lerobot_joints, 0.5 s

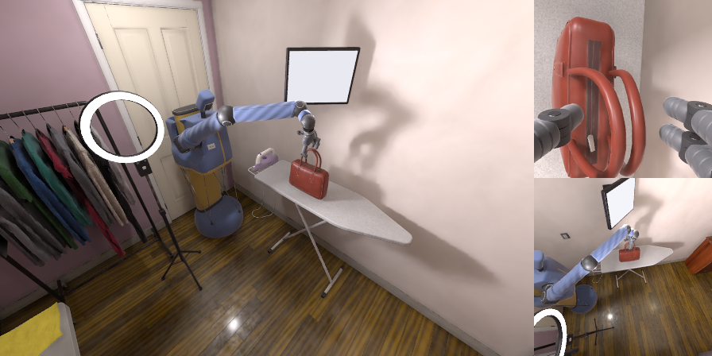R joints 125 -3 -129 42 -61 73 67, 975 120 1199, -6 43 -90, 13 90 42, 78, tips 0 -51 177, 15 49 178, -15 49 178. Torso joints 528. Camera 1464 -1001 1839, -49 65 -59, 80 60 0
{"j1.pos": 125.1, "j2.pos": -2.5, "j3.pos": -129.4, "j4.pos": 42.5, "j5.pos": -61.0, "j6.pos": 72.9, "j7.pos": 67.2, "grip.pos": 51, "thumb_x.pos": 0.0, "thumb_y.pos": -51.2, "thumb_z.pos": 176.6, "index_x.pos": 15.2, "index_y.pos": 49.2, "index_z.pos": 178.3, "middle_x.pos": -15.2, "middle_y.pos": 49.2, "middle_z.pos": 178.2, "t1.pos": 528.0}

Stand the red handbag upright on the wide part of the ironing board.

{"j1.pos": 128.2, "j2.pos": -3.2, "j3.pos": -137.3, "j4.pos": 39.4, "j5.pos": -58.4, "j6.pos": 82.0, "j7.pos": 66.6, "grip.pos": 56, "thumb_x.pos": 0.0, "thumb_y.pos": -54.5, "thumb_z.pos": 176.5, "index_x.pos": 15.2, "index_y.pos": 52.8, "index_z.pos": 178.2, "middle_x.pos": -15.2, "middle_y.pos": 53.4, "middle_z.pos": 178.1, "t1.pos": 528.0}
